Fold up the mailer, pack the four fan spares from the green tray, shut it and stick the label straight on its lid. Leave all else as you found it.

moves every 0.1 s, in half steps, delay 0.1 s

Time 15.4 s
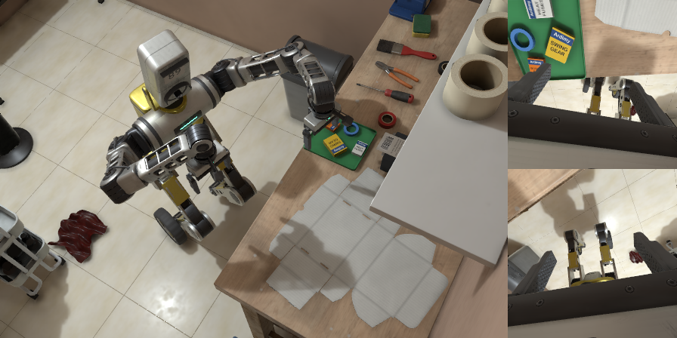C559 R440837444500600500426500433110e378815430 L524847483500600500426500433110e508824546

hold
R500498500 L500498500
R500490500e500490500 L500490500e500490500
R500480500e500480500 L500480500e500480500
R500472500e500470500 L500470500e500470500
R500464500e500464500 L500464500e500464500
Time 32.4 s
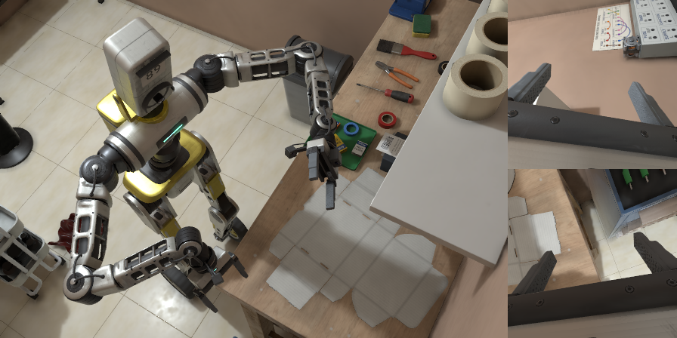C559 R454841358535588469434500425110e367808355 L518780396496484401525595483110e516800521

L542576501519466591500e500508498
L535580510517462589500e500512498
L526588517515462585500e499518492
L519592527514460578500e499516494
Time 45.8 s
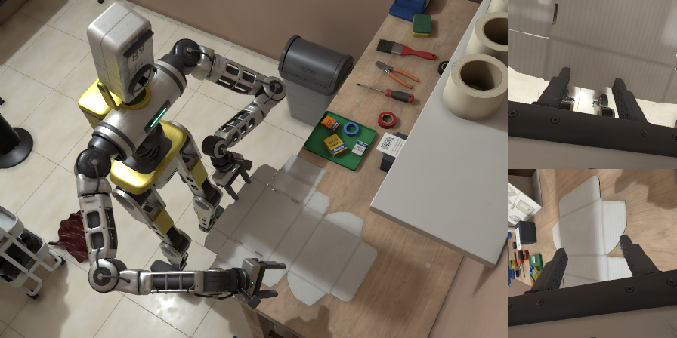C559 R487860372574564521468561428074e375825367 L458877454528594481444500417060e484837522

R511512495510502487500 L500524500
R519522492519506474500 L500546502
R524530489526506467500 L502550502
R528532485531506462500 L502544500
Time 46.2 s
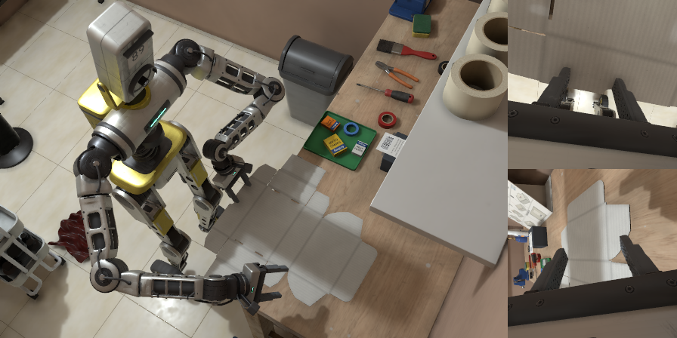C559 R490863371582552525475572435074e374830369 L458884454528594481444500417060e483839523

R524532483529506465500 L500538502
R518526486524506471500 L500530502
R511514493514504482500 L500528502
L500524500
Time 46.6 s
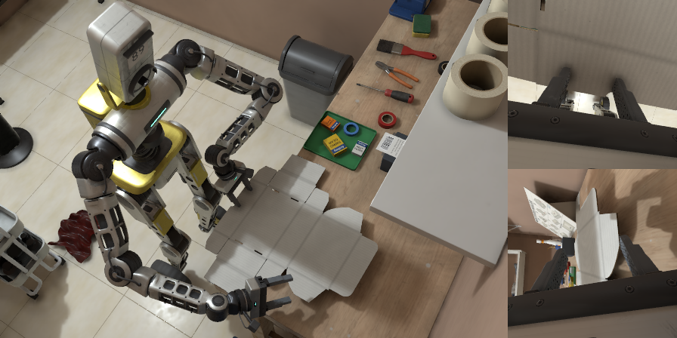C559 R495869368592525530491588452074e378845379 L458891454529594481444500417060e482842525

L500514500
hold
hold
hold
R504498513496500498500
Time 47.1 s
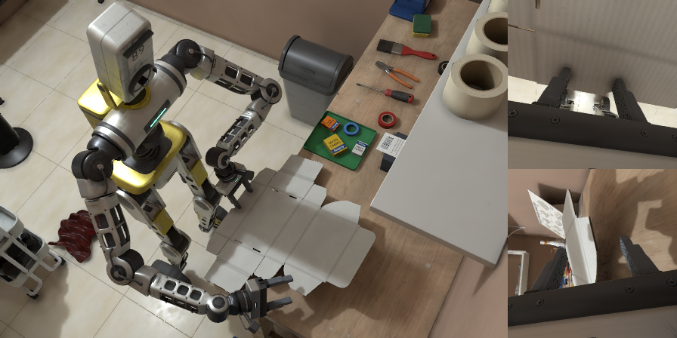C559 R495869368593524529492588453074e379846381 L458894454529594481444500417060e481843526

R513496526495500493500
R528496532
R539496529
R539496527
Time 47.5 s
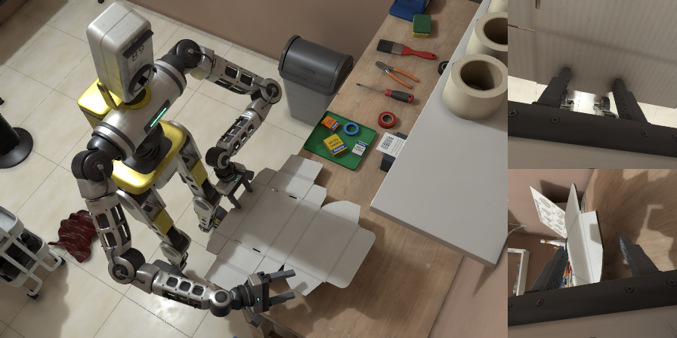C559 R498869373593522529495587451074e380848382 L458894454529594481444500417060e481843526

R533498522 L500498500
R520498515 L498478502
L496460501498500500503e511484493
L504456497498500498500
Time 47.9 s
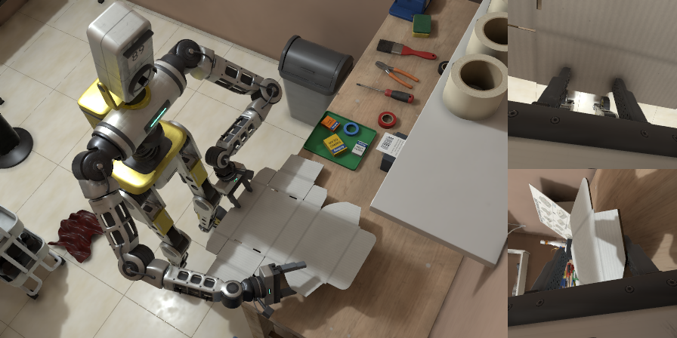C559 R505868378593522529495587451074e386847384 L458892455528594481444500417060e481842526

L518460488497500494512
L546466468490500483500
L575470449483500474515
L593470437480500469500e515472490
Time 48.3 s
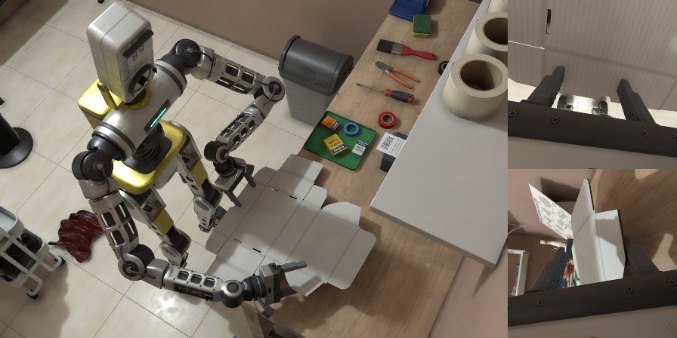C559 R505868378593522529495587451074e386847384 L463883451535591477444501417075e484838524

L599470434480500465510e514472488
L586474442482502469500e507482489
L564484456485502476500e505492495
R500500500 L538508475490500485500e499502496
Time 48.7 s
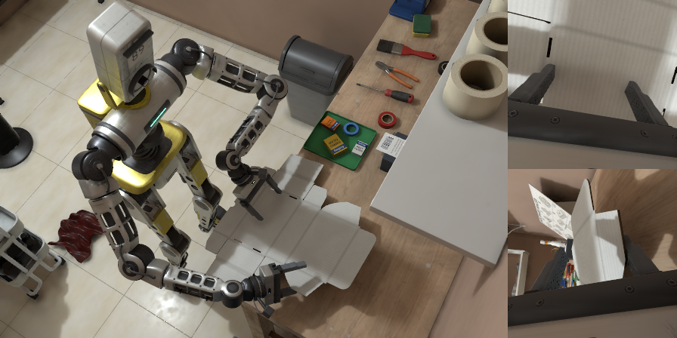C559 R505868378593522529495587451074e386847384 L483877438554576465444502417100e486833521

L516530488
L504538497
L500536500
L498532502
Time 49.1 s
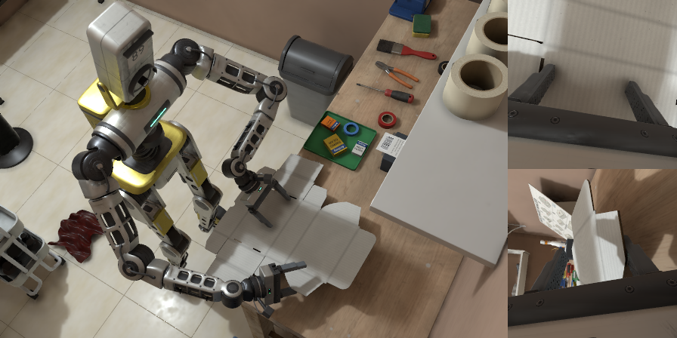C559 R505868377593522529495587451074e386847384 L488881434559571462444502417100e485835520

R500498502498498498462 L498530502
R499488506486490482500 L498524504
R497478512474482466460
R494474519470478464477
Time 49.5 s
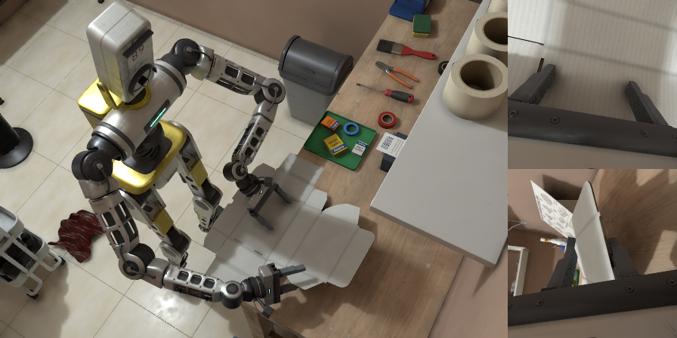C559 R505867378593518531501585447037e386849386 L489885434560570461445501417100e484837521

R487470525468476466491
R472464531468472470500e495500495
R459458537463468473500
R450462542457468476500
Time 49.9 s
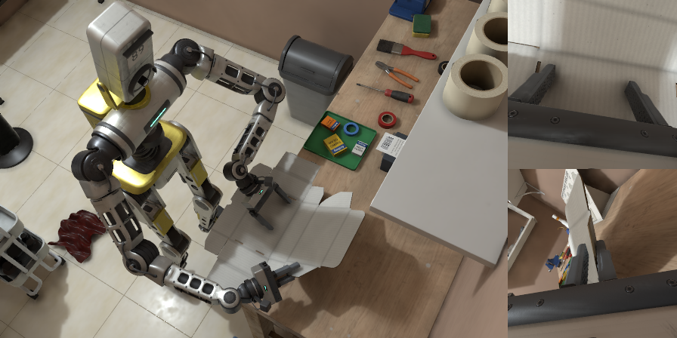C559 R501861382589504545531566431013e387851389 L488886434560570461445500417099e484837521

R448470544454470480500
R451478540458472485500
R457484535463476487500
R473492521479484491500
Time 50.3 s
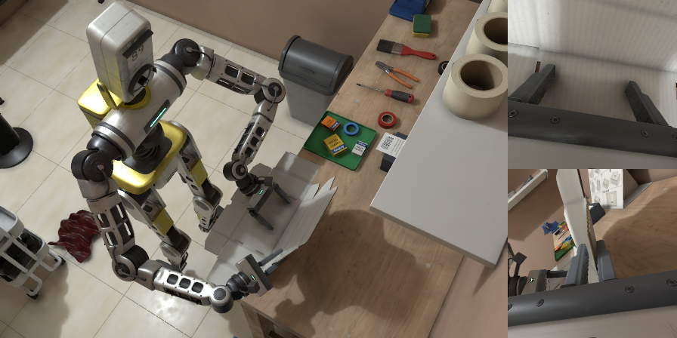C559 R490853390578509561555534424013e380850384 L488886434560570460444500417100e484837521

hold
hold
R502502502500500502500
hold
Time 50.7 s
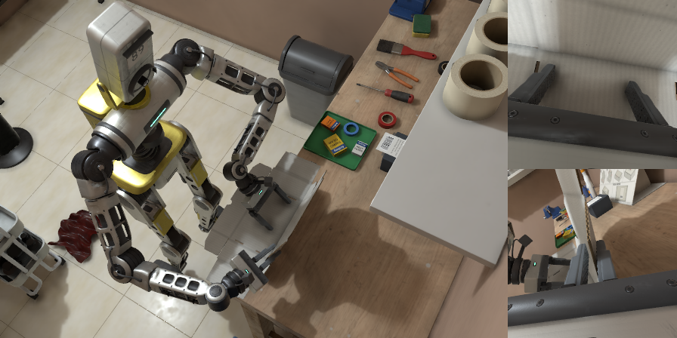C559 R486852393575512566562525425013e378849383 L488886434560570460444500417100e484837521

hold
R498502512490488499496
R495502522480480497487
R498500518486484498500
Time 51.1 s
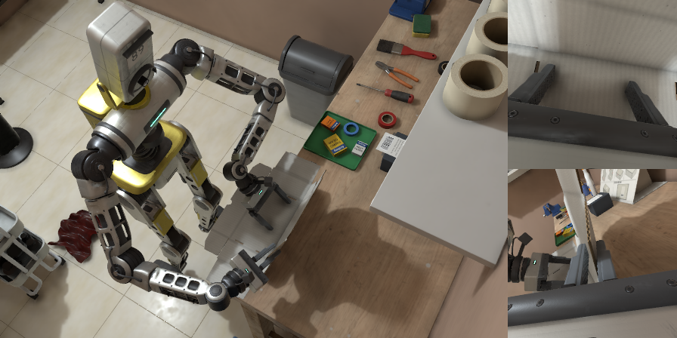C559 R486852394572514568564522427010e379848383 L488886434560570460444500417100e484837521

R496506514492492501500
R482502518489498493500
R464500528484498484500e450512498
R451502534481498477500
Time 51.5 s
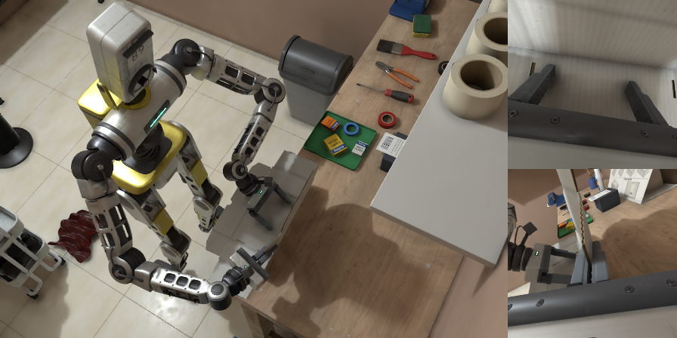C559 R483851396570515570569512429002e378849383 L488886434559570460444500417100e484837521

R445508539479498475500
R445516539479498475500
R447522540481496477500
R453528536482496482500
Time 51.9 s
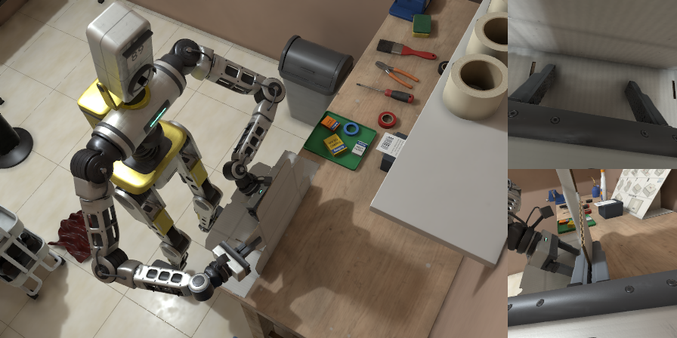C559 R472852403573508568568487428002e363854386 L488886434559570460444500417099e484837522

R464528532486498486510
R492514515489498491500
R523490491497500494500
R550480472513500508500e549490482
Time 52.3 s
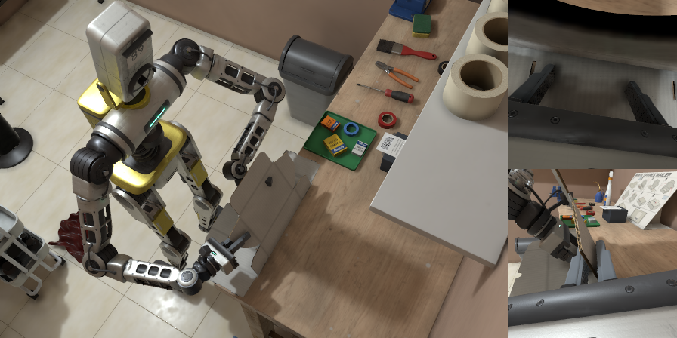C559 R464855408573504568566469431012e356858391 L488886434559570460444500417100e484837522

R565480462529502524503e564482476
R574484455542508534500e567480480
R576492455551512541517
R576506455551516545500
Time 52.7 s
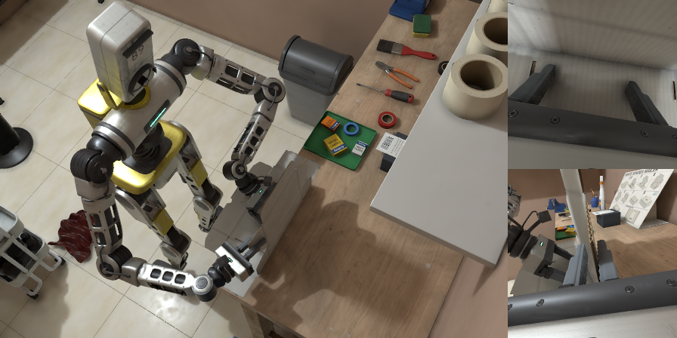C559 R478851401575500567567493426015e369855388 L488886434559570460444500417100e484837522

R572516455547518542508
R551518460536516533500
R525514465525512525506
R489510456518508518500
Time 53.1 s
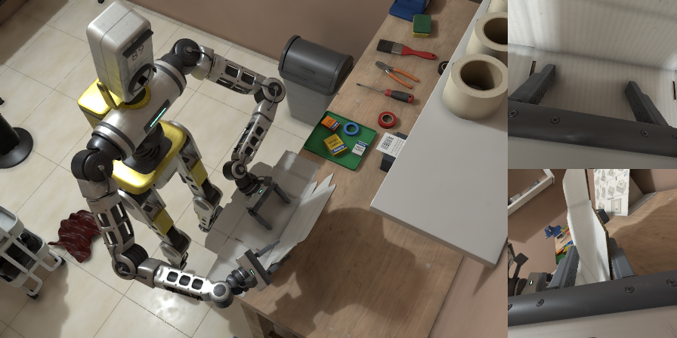C559 R492853392581502558554537424041e380852386 L488886434559570460444500417100e484837522

R461510445514506518500 L502508500
R454514446511502522500 L502494500
R463516457510500530488e474470466 L502478502506498503500
R476520471508498545500e485454460 L495478505512498518500
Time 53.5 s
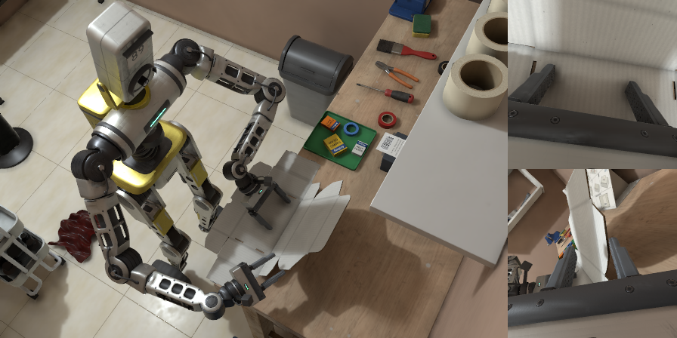C559 R486855381583508556544553427047e376849382 L488885434559571461444501417100e484837521

R482522482507498559488e502442456 L489492511522496535500
R486524484506502567500 L486502514529494544500
R484526482503506571489 L482506514532494548500e507478477
R482526482501508571500 L482506516534494551500
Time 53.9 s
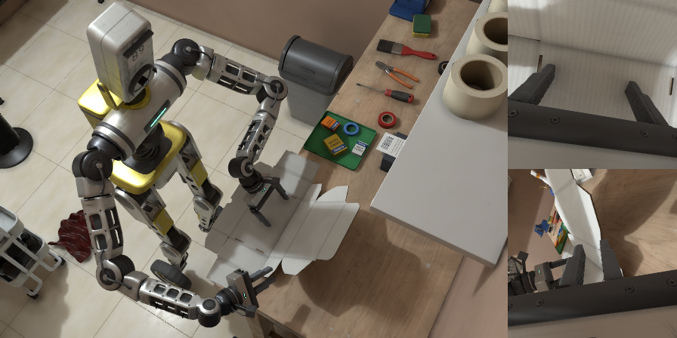C559 R481860376573538557517570431022e375837373 L486883436542587474446501416100e486833519

R482524480497512568489 L482504514532494550500
R482524480496516566500 L482508512525496543500
R484520482494518560500 L485514510518498531500
R491510491495512536500 L491526507510498515500
